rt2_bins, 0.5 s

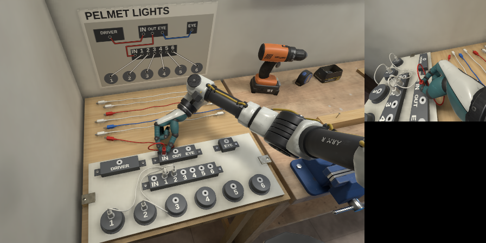R 450 -336 58, -25 73 -64, 93 36 5, 0, tips 16 36 124, 17 56 125, 7 45 63, -10 43 56, -22 42 51. Base. Camera 245 47 677, 24 -62 -74, -92 -40 4

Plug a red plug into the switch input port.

0 129 128 132 128 128 128 255 127 109 137 124 147 138 128 128 128 128 128 128 128 128 128 128 128 128
